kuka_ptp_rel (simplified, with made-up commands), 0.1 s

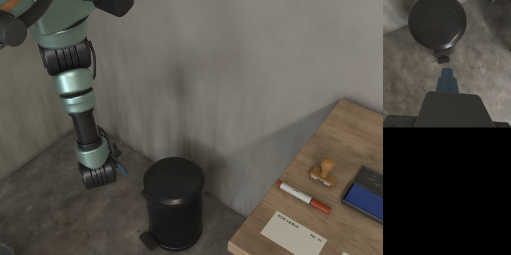R joints -146 -26 4 95 -22 -69 93, -18 186 563, 20 31 -93, 84 -54 0, 0. Torso joints 585. Camera 696 -488 1720, -39 60 -70, 84 55 1

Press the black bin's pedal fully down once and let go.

PTP_REL {A1 -0.04, A2 -0.18, A3 0.02, A4 0.63, A5 0.07, A6 -0.43, A7 -0.15}
SET_torso({t1 -8.6})
